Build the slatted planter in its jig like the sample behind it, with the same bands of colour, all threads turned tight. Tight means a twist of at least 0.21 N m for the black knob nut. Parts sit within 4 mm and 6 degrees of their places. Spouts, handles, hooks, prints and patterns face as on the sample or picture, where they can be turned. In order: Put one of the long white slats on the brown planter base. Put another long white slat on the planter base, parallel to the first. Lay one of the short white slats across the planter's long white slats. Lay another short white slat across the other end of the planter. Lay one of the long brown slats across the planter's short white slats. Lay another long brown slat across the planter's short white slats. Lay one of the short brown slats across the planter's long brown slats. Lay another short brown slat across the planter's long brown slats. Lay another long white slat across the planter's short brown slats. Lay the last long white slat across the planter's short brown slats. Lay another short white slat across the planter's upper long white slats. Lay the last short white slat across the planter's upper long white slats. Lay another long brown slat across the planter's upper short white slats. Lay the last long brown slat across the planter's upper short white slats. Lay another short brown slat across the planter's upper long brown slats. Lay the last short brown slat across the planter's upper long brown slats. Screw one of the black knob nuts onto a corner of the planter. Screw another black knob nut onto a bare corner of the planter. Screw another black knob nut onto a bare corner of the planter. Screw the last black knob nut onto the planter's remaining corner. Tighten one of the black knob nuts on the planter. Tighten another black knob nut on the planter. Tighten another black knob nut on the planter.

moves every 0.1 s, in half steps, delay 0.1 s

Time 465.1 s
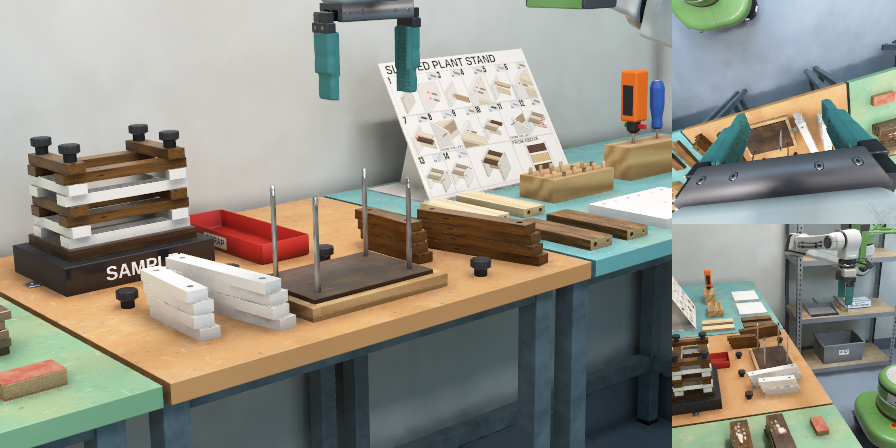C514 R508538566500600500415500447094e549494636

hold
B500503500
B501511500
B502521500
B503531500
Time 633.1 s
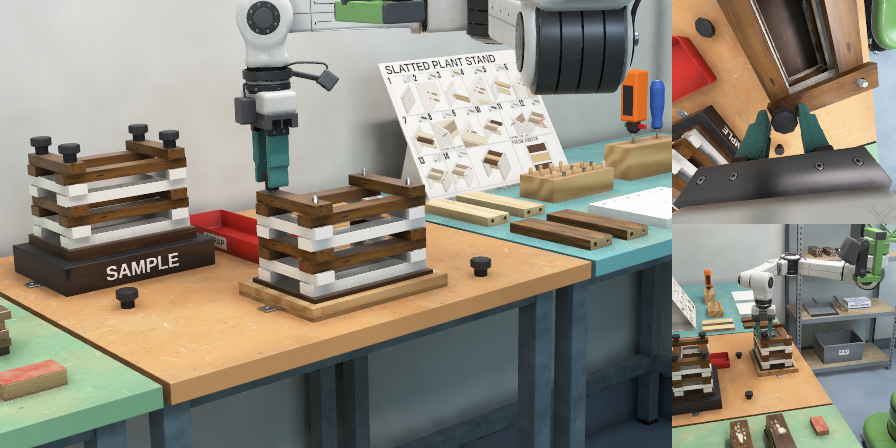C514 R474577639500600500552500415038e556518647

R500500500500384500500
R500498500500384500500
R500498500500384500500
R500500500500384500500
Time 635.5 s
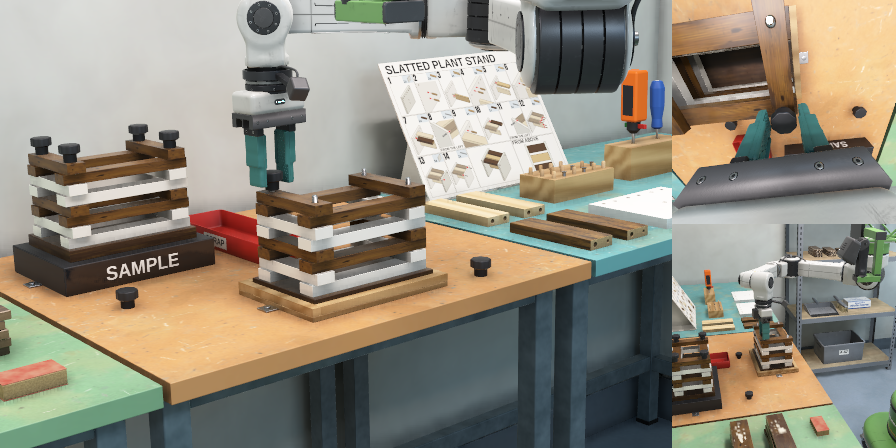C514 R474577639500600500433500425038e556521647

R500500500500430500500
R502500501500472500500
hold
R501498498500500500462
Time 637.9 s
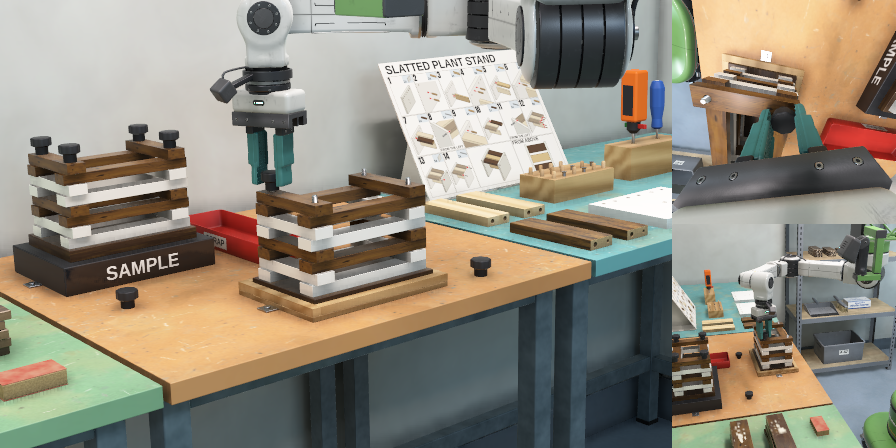C514 R474577639500600500419500558030e556520647

R500498500500618500500e500504500
R500498500500618500500
R500498500500616500500
R500498500500616500500
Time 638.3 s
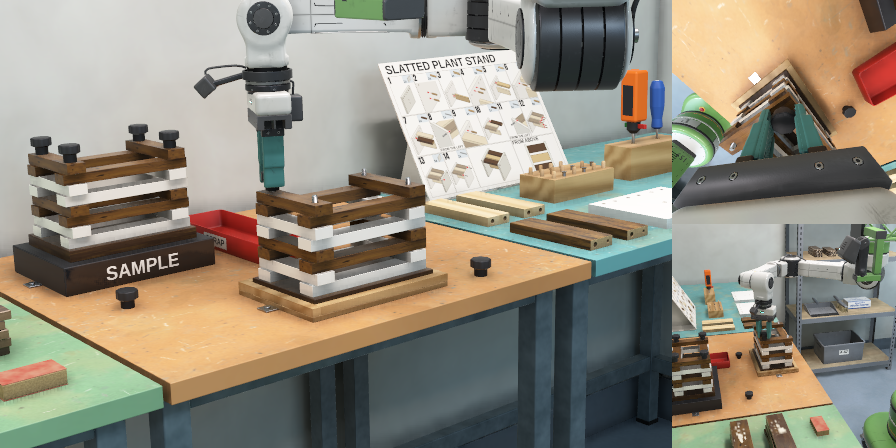C514 R474577639500600500489500599030e556520647

R500498500500618500500
R500498500500618500500
R500498500500618500500
R500498500500616500500
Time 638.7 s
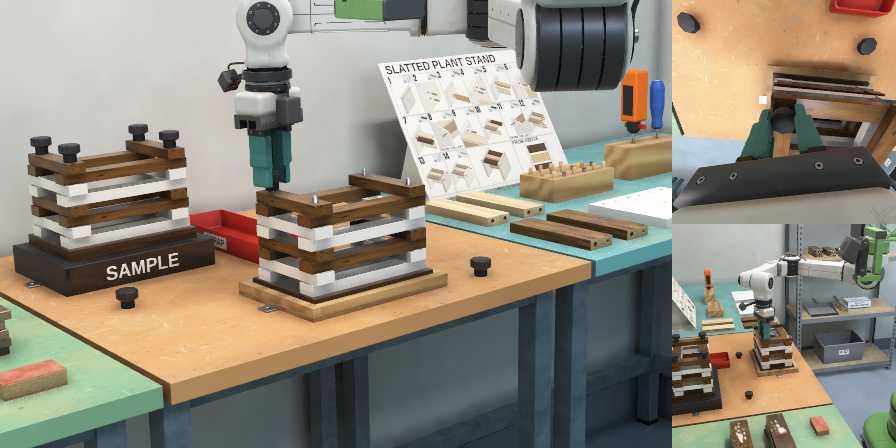C514 R474577639500600500566500575030e556519647

R500498500500616500500e500502500
R500498500500618500500
R500498500500618500500
R500498500500616500500
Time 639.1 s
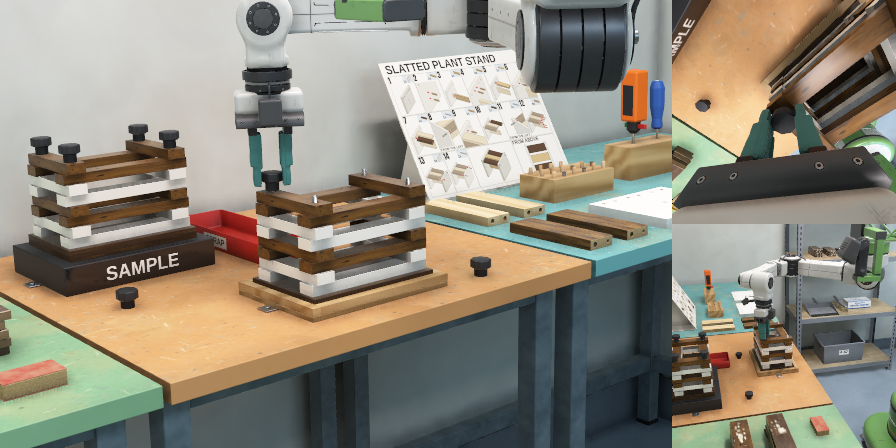C514 R474578639500600500600500502030e556519647

R500498500500616500500
R500498500500618500500e500500500
R500498500500618500500
R500498500500610500510
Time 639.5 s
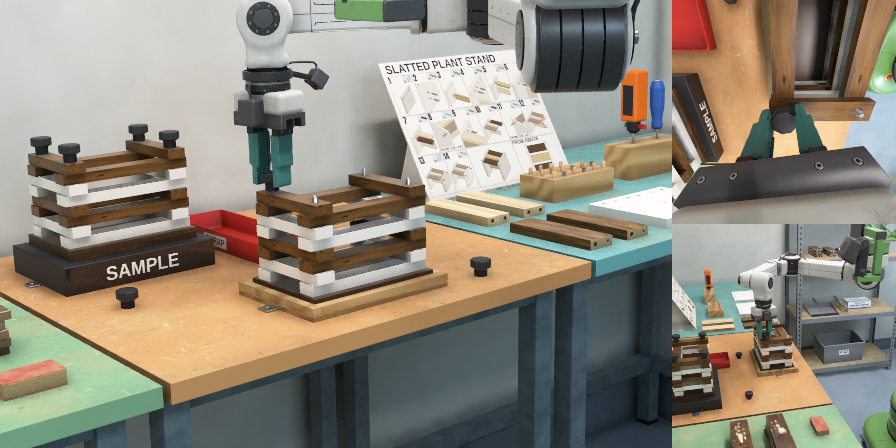C514 R474578639500600500568500427030e556518647

R500498500500570500508
R500498500500528500500
hold
hold
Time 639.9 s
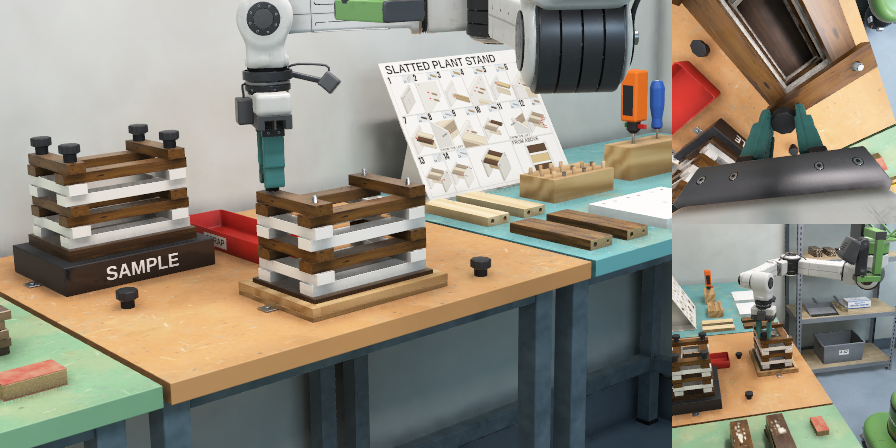C514 R474578639500600500522500403031e556518647

hold
hold
hold
R500498500500454500500
R500498500500408500500
